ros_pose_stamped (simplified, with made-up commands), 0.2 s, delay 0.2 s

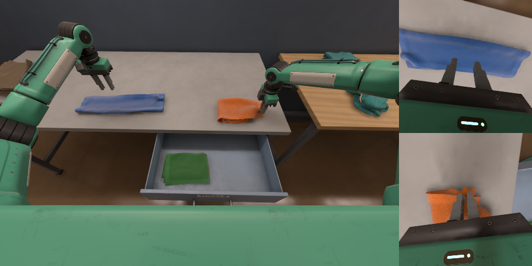R 667 -322 835, 0 -6 -100, -100 0 0, 8. L 692 419 958, 0 0 -100, 0 100 0, 34. Base. Head 0 54. Camera 129 0 1388, 58 0 -82, 0 -100 0
right_pose: {position: {x: 0.6675, y: -0.3220, z: 0.8352}, orientation: {x: 0.708, y: -0.705, z: 0.018, w: 0.022}}
right_gripper: {position: 0.0082}
left_pose: {position: {x: 0.6918, y: 0.4190, z: 0.9583}, orientation: {x: 0.002, y: -1.000, z: 0.000, w: 0.002}}
left_gripper: {position: 0.0338}
base: {forward: 0.0000, left: 0.0000, turn_left: 0.000}
head: {pan: 0.000, tilt: 0.948}

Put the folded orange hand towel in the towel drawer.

right_pose: {position: {x: 0.6686, y: -0.3075, z: 0.8698}, orientation: {x: 0.706, y: -0.704, z: 0.050, w: 0.053}}
right_gripper: {position: 0.0068}
left_pose: {position: {x: 0.6913, y: 0.4195, z: 0.9586}, orientation: {x: 0.002, y: -1.000, z: 0.000, w: 0.001}}
base: {forward: 0.0001, left: 0.0001, turn_left: 0.000}
